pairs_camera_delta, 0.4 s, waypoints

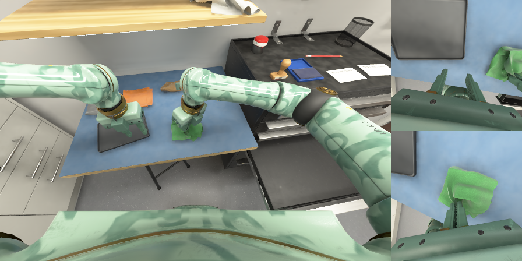R -40 -13 509, -22 51 84, 71 -51 49, 3. L -210 5 464, 6 52 85, 98 -18 4, 44. Base. Head 0 58. Camera 1301, 0 -53 -85

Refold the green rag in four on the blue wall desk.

R: position x=+8 y=-12 z=+0 rotation rx=+5.0 ry=-8.8 rz=-7.1 grip=+2 | L: position x=+24 y=+0 z=+6 rotation rx=+0.0 ry=+0.0 rz=-0.1 | base forward=+0 left=+0 turn_left=+0.0
